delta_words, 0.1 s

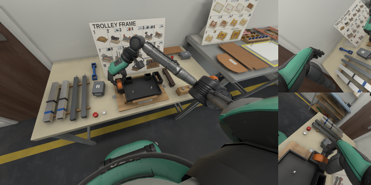R -90 394 325, 1 100 0, -96 0 -28, 18, tips 16 30 124, 24 63 125, 7 64 125, -10 42 56, -22 42 51. L -432 181 203, 4 97 25, -14 26 -96, 96, tips 15 12 123, 21 -106 124, 4 -106 125, -13 -107 122, -28 -104 102. Base. Head -17 47. Camera 1243, 4 83 55, 100 -5 0

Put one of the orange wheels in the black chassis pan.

R up 1 tipaway 0 close 15t502517494i499491497m499492497r500500500l501499501
